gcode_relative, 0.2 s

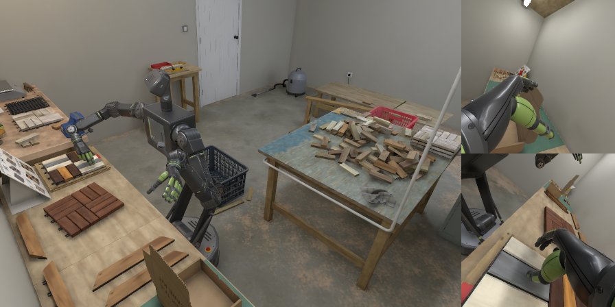R 364 -444 73, 0 17 -99, 0 99 17, 56, tips 15 11 125, 24 82 126, 6 82 126, -10 40 66, -21 39 60. L 391 499 414, 92 20 -34, 8 -94 -34, 96, tips 15 12 123, 21 -106 124, 4 -106 125, -13 -107 122, -28 -104 102. Base. Camera 770 1291 1126, -58 -61 -54, -73 68 1

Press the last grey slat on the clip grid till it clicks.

T1 G91 G1 X0.2 Y1.0 Z-11.1 A0.0 B0.0 C0.0 S55.9
